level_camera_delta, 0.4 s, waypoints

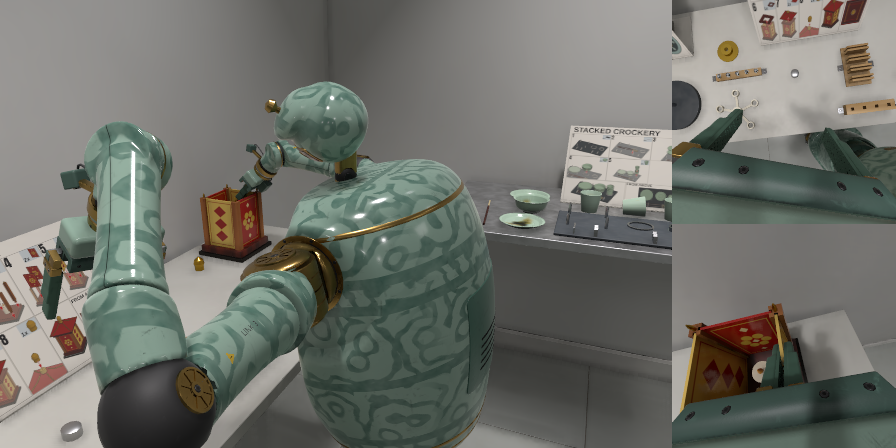R -311 485 1651, -65 69 32, 44 0 90, 3. L -316 321 637, -39 90 19, 69 15 71, 110. Base. Camera 649, -1 33 94, 100 2 0

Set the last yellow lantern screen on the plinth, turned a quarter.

R500500500500498500555 L500500500 B500500500
